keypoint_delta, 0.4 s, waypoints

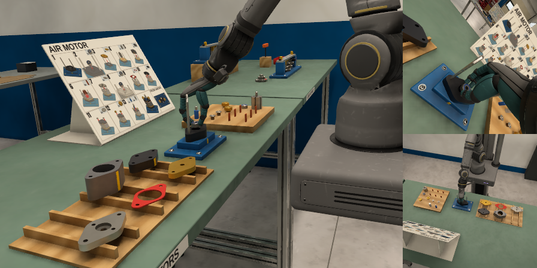R -28 242 905, 0 100 0, -91 0 41, 15, tips 12 26 104, 18 53 105, 3 54 105. Base. Camera 306, -2 29 96, 100 5 0

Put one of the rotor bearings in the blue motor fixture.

R504502501480500501507500489t501508498i500494498m500497499
